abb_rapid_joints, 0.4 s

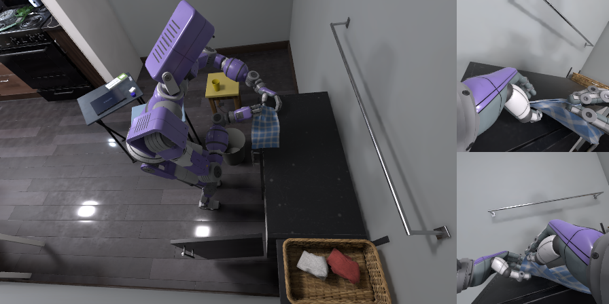R joints 53 7 -81 106 -70 -77 123, 443 149 886, 77 53 -35, 61 -48 63, 0, tips 15 41 125, 25 49 125, 4 50 126, -13 47 122. L joints 57 64 -52 97 -24 24 139, 509 171 834, 0 -86 -52, -96 14 -24, 38, tips 15 -20 124, 21 -74 125, 4 -74 125, -12 -74 122. Torso joints 370. Base. Camera 439 -645 1750, -15 52 -84, 99 4 -15
T_ROB_R: MoveAbsJ [52.7,6.6,-81.2,106.2,-70.1,-77.0,123.3], vmax, fine, tool0;
T_ROB_R: g_MoveTo 0.0;
T_ROB_R: Set_thumb [14.9,40.7,124.6];
T_ROB_R: Set_index [25.1,48.6,125.2];
T_ROB_R: Set_middle [4.4,49.7,125.6];
T_ROB_R: Set_ring [-13.0,46.8,121.7];
T_ROB_L: MoveAbsJ [57.4,64.3,-52.2,96.7,-24.2,24.2,138.6], vmax, fine, tool0;
T_ROB_L: g_MoveTo 38.3;
T_ROB_L: Set_thumb [15.0,-20.4,124.3];
T_ROB_L: Set_index [20.7,-73.5,125.2];
T_ROB_L: Set_middle [3.8,-73.9,125.5];
T_ROB_L: Set_ring [-12.4,-73.8,121.7];
Set_torso [369.7];
Set_base [0.0,0.0,0.0];

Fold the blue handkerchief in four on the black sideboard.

T_ROB_R: Set_thumb [17.5,63.6,115.0];
T_ROB_R: Set_index [19.7,35.9,119.6];
T_ROB_R: Set_middle [5.0,42.9,121.6];
T_ROB_L: g_MoveTo 24.5;
T_ROB_L: Set_thumb [15.1,-26.7,124.3];
T_ROB_L: Set_index [20.7,-65.2,125.3];
T_ROB_L: Set_middle [3.8,-65.6,125.5];
T_ROB_L: Set_ring [-12.4,-65.4,121.7];
Set_base [-0.1,0.0,0.0];
